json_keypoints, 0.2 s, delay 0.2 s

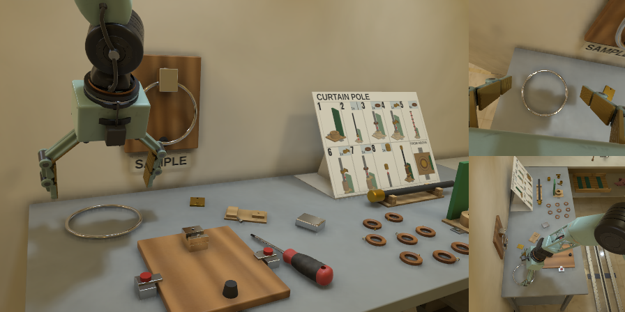R 838 -482 75, 45 3 -89, 6 -100 0, 176. Camera 44 -387 383, 86 -43 -28, -43 -90 6
{"arm": {"points": [784.2, -485.7, 182.4, 832.3, -384.5, 75.5, 843.3, -580.1, 74.7]}}

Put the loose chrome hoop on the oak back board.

{"arm": {"points": [778.8, -478.5, 172.4, 845.8, -384.8, 68.9, 829.9, -580.1, 67.3]}}
